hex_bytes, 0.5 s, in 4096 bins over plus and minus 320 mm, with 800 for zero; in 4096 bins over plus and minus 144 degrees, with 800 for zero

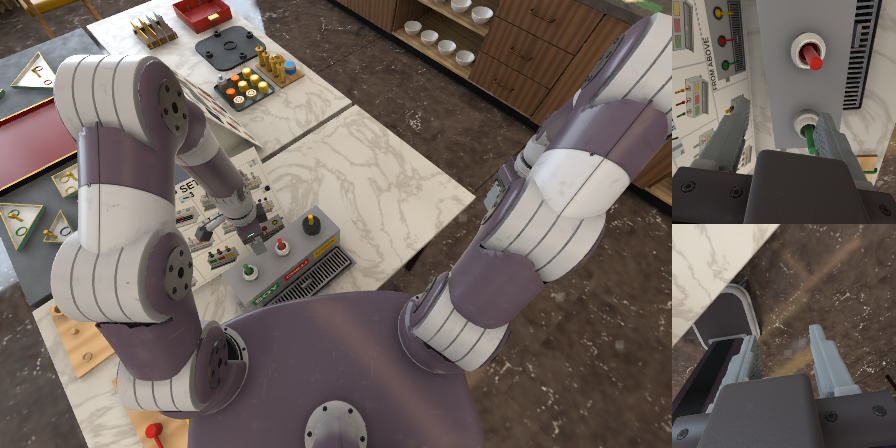R 393 624 387, 0 100 -1, 99 0 16, 48. L -202 696 326, 0 100 0, 46 0 -89, 64. Base. Camera 1693, 0 89 46, 100 0 0

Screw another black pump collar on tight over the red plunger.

8007FE7FF8008008007BF58A8A080A7FC800541529800800800
